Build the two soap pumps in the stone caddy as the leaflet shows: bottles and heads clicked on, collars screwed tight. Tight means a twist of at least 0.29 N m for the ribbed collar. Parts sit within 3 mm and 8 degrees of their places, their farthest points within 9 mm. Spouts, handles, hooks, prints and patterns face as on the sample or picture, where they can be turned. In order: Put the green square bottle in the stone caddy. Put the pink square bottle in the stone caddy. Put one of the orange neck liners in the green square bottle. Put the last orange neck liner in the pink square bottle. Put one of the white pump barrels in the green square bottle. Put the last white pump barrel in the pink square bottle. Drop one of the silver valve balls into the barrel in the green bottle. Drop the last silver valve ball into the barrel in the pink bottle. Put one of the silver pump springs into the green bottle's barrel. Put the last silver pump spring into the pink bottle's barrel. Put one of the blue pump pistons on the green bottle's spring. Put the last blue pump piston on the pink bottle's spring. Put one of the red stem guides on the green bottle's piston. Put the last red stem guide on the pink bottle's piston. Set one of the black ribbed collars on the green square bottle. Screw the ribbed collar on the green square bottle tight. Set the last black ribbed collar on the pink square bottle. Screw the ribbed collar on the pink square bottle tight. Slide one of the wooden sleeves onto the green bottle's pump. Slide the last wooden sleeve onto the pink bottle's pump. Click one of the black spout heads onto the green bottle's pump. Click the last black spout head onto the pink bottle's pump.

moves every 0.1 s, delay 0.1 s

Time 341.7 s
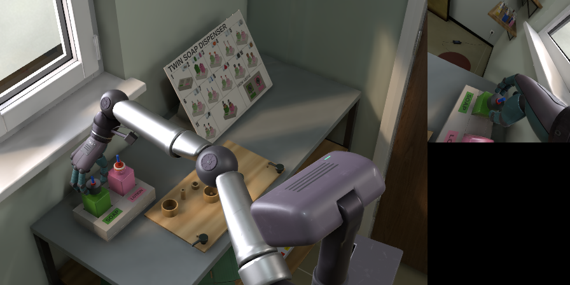C542 R419802546501600500427501431042t515518624i523575625m507575625r490540566l478539560e504752511

Rt500504500i500495500m500495500
Rt500504500i500495500m500495500
Rt500503499i500499499m500499499
Rt500510498i500496499m500496498r500501498l500501498
R501500499500503500500t501517496i499493498m499493497r500500497l501500497
R501501499500508500500t501518496i499491498m499492497r500500497l501501497
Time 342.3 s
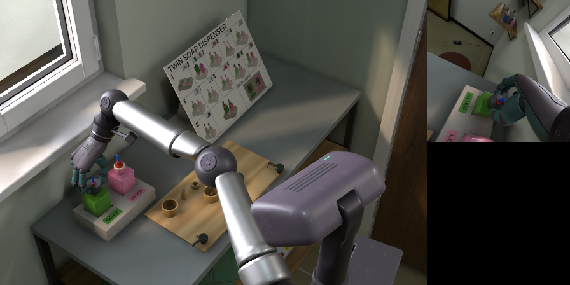C542 R419802546501600500428501431034t515522624i524571625m507571625r490540565l478539559e503752511

R501502499500517500500t502518496i499491498m500491498r500500497l501501497
R501504499500527500500m500491498r500500497
R501504500500537500500r500500497l500500498
R502504500500543500500r500500497l500500498e536463492
R502504500500546500500e529459484
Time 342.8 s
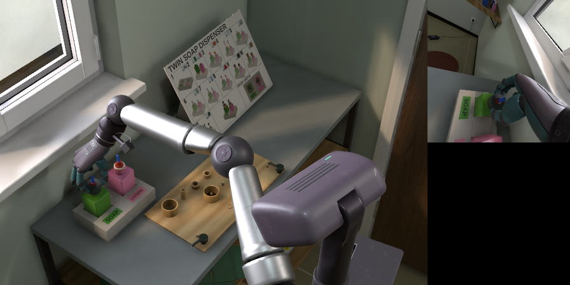C542 R419802546501600500409501459032t515522624i524569625m506570625r490540561l479540555e512744511

R502503500500547501500r500501497l500501498
R501503500500546501500
R501503500500543500500
R501503500500540500500r500501498l500501498
R501503500500536500500
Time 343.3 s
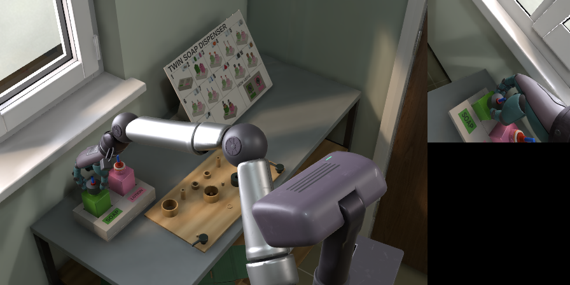C542 R419802546500600499403501523032t515522624i524569625m506570625r490541558l478541552e519726501

R501503500500533500500
R501503500500531500500t502518496r500502499
R501503500500530499500
R502503500501530499500
R502503499501530499500
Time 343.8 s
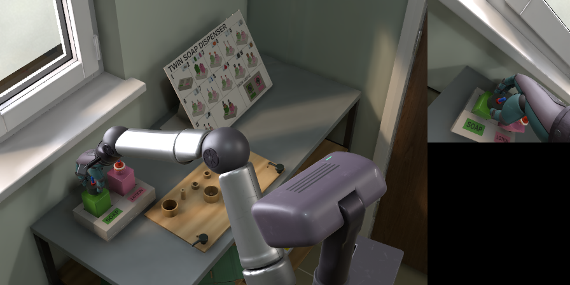C542 R418802546500600499424501565032t515522624i524569625m506570625r490543556l478542551e508715485

R502503499501531500500
R501503499500533500500
R501503499500536500500
R501503499500539499500
R501504499500543499500e461516476
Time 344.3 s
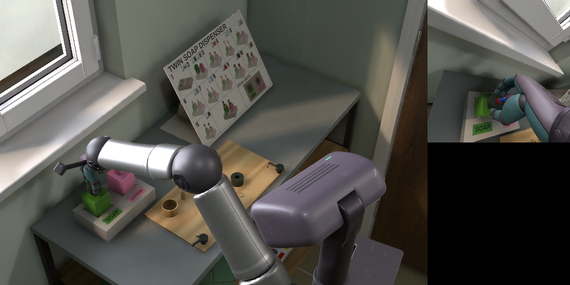C542 R418802546499600499462500593032t515522624i524569625m506570625r490543556l478542551e494713470

R501504499500545499500e462522482
R502504499500545499500e463526489
R502504499500540499500e467527494
R501504499500532499500e474524499
R501504499500522499500e482519501
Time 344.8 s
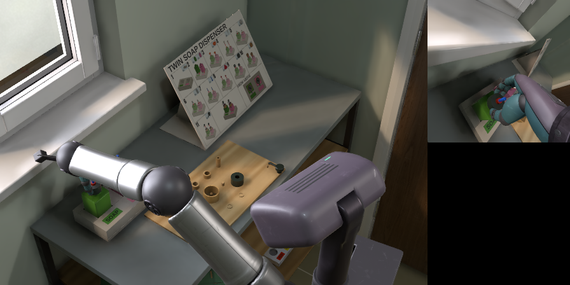C542 R419802546499600500522501597032t515522624i524569625m506570625r490543556l478542551e480721463

R501504499500512499500e490512501
hold
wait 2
R501499500500500500500
hold
R501500500
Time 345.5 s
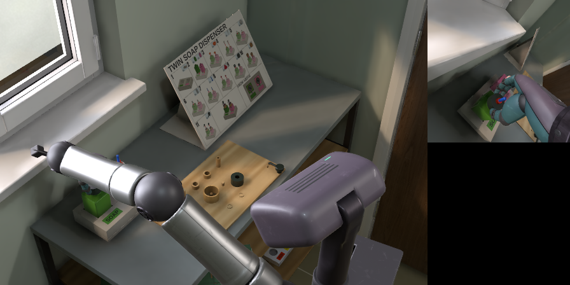C542 R418802546499600500536500593032t515522624i524569625m506570625r490543556l478542551e475725463

hold
R501499500
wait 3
Rm500492498
Rt501509498i499496499m500496499
Rt500499500i500501500m500501500
Rt500498500i500502500m500502500
Rt500496500i500504500m500504500
Rt500494500i500507500m500508500r500498502l500499502
Rt500494500r500499504l500499503
Rt500497500m500504500r500498507l501498506
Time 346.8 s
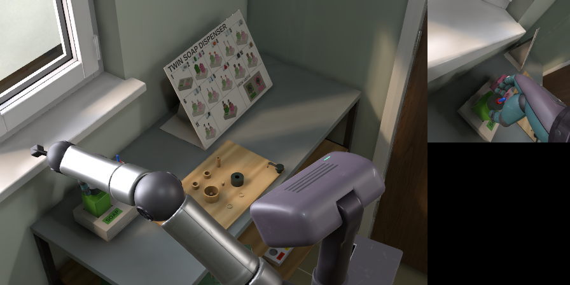C542 R418802546499600500536500593044t515517624i524575625m506576625r490542557l478541552e476725463

Ri500502500l500499504
R501501499500495500500
R501504498500486500500r500500502l500500502
R501503498499471500500r500500502
R501500499499455500500
